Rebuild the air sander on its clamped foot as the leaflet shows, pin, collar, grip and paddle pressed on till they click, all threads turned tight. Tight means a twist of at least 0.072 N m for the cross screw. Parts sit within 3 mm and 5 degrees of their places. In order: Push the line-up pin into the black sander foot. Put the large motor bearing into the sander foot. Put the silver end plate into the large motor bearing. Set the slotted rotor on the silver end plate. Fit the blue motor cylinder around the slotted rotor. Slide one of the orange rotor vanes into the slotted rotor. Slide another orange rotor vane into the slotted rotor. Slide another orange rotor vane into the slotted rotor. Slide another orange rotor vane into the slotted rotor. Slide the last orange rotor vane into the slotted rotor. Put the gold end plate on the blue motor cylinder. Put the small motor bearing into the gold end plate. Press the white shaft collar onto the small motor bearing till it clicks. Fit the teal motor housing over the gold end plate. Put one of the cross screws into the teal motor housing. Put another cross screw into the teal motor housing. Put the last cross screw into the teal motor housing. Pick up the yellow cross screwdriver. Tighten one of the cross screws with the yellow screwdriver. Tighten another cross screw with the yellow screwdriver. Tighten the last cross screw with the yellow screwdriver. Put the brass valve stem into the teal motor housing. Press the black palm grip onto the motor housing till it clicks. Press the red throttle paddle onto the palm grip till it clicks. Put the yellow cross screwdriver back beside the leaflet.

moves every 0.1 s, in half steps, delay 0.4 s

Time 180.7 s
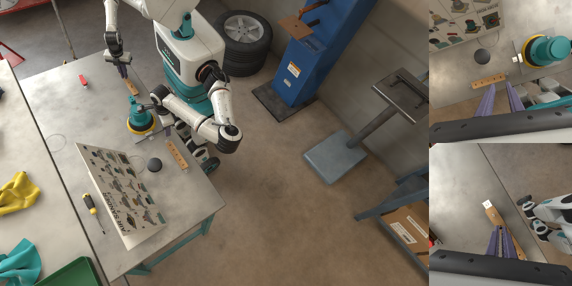C562 R394793502500600500599500490008e388710576 L465762398500600500457500590031e527695355

R537432425502484499500e454446406
R543454408502482499500e454448385
R547468402499482498500e466454376
R550476398499480498500e476460376
R550480398497480499500
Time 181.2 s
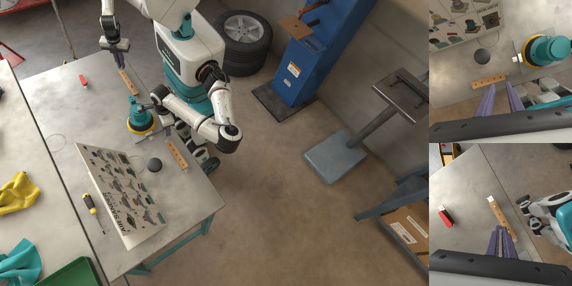C562 R397767496499600499600501494008e385701570 L465762398500600500457500590031e527695355

R550480398497480499500
R550478398497480499500
R550478398497480499500
R550478398498480501500e530480391
R548478399498480501500e538482396
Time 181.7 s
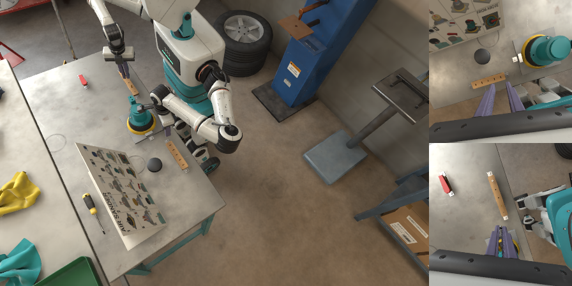C562 R410758469499600501599501513008e376688535 L465762398500600500457500590031e527695355

R547482397497480499500e543490403
R546500400497480499500
R543524408498482501500
R531560432498488501500
R515590457496492500500
